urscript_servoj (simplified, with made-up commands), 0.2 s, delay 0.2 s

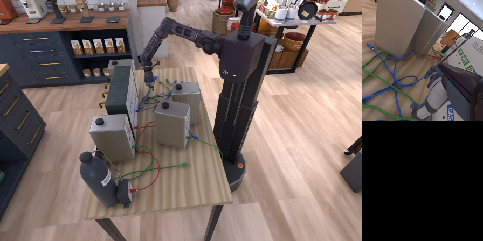R joints 3 100 -64 78 -2 51 63, 246 -500 1002, -9 11 -99, 73 69 1, 42, tips 12 2 99, 12 77 99, 5 37 62, -8 34 56, -18 33 50. Torso joints 834. Base. Camera 1017 378 1830, -54 -44 -71, -63 78 0
servoj([0.0590, 1.7537, -1.1217, 1.3663, -0.0273, 0.8920, 1.0955])
rq_move(122)
set_thumb([0.012, 0.002, 0.099])
set_index([0.012, 0.077, 0.099])
set_middle([0.005, 0.037, 0.062])
set_ring([-0.008, 0.034, 0.056])
set_little([-0.018, 0.033, 0.050])
set_torso([0.834])
set_base([0.000, 0.000, 0.0000])

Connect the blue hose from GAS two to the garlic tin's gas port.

servoj([0.0574, 1.7259, -1.0758, 1.3656, -0.1033, 0.8809, 1.1222])
rq_move(156)
set_thumb([0.013, 0.011, 0.092])
set_index([0.014, 0.066, 0.091])
set_ring([-0.008, 0.034, 0.055])
set_little([-0.018, 0.033, 0.049])
